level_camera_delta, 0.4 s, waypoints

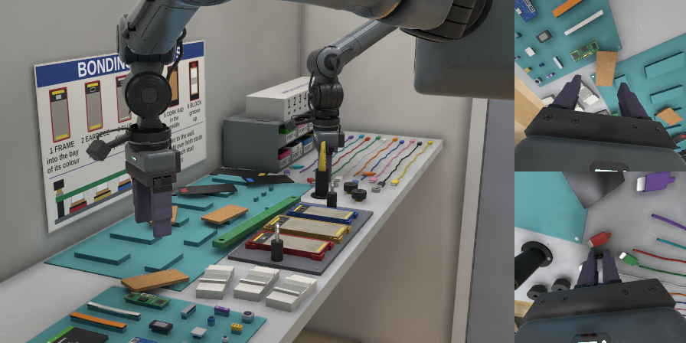R 172 467 1633, 1 100 0, -5 0 100, 14. L -167 364 1009, 1 100 0, -51 0 86, 67. Base. Camera 476, 0 27 96, 100 0 0

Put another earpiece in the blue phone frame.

R484449480500505500495 L500500500 B500500500
